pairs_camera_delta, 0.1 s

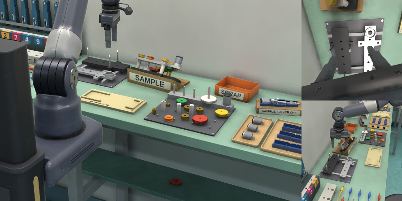R -159 -238 2025, -1 91 42, -22 41 -89, 73. Base. Camera 782, 1 -91 -42

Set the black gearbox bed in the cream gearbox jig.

position x=-14 y=+9 z=+52 rotation rx=+0.3 ry=+6.4 rz=+2.8 | base forward=+0 left=+0 turn_left=+0.0
